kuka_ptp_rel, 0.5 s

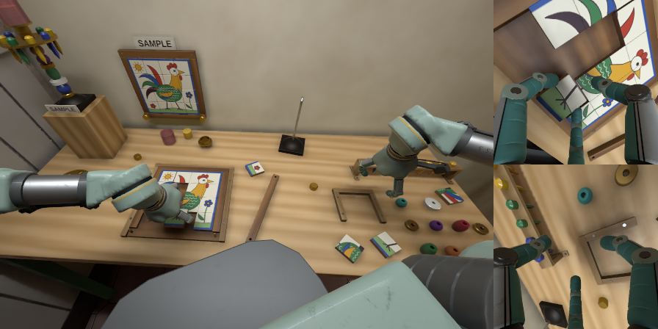R joints 113 98 -118 129 -155 115 73, 304 -548 105, 11 -36 -93, -16 91 -38, 77, tips 0 -46 147, 40 23 146, -41 23 147. L joints 90 27 -107 123 -144 84 55, 450 52 53, 31 -14 -94, 86 -38 34, 55, tips 0 33 147, 32 -17 147, -33 -17 147. Torso joints 295. Base. Head -21 47. Camera 99 -31 569, 63 -24 -73, -36 -93 0

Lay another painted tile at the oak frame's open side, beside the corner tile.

R: PTP_REL {A1 -6.14, A2 6.45, A3 5.58, A4 -20.82, A5 4.08, A6 -10.99, A7 -9.40}
R: GRIP(77.0)
L: PTP_REL {A1 0.03, A2 0.04, A3 0.03, A4 -0.03, A5 0.09, A6 -0.03, A7 -0.06}
L: GRIP(39.5)
L: SET_index({index_x -2.1, index_y -0.4, index_z -1.0})
L: SET_middle({middle_x 3.0, middle_y 0.0, middle_z -1.5})
